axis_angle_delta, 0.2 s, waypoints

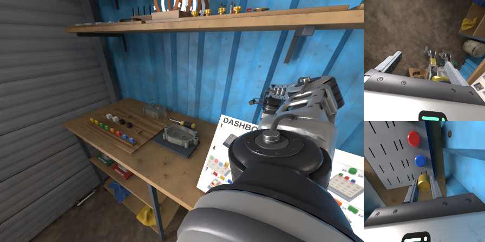R 36 -781 93, 0 0 -100, -1 -100 0, 29. L 340 301 354, 0 0 -100, 0 -100 0, 110. Base. Head -58 32. Camera 87 -76 507, 45 -72 -53, -85 -53 0

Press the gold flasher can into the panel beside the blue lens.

right position: 0.1 0.0 -0.9; rotation: 0.07 1.00 0.04 0.2; gripper: 0.0
base: 0.1 0.0 0.0
head: 0.1 0.0
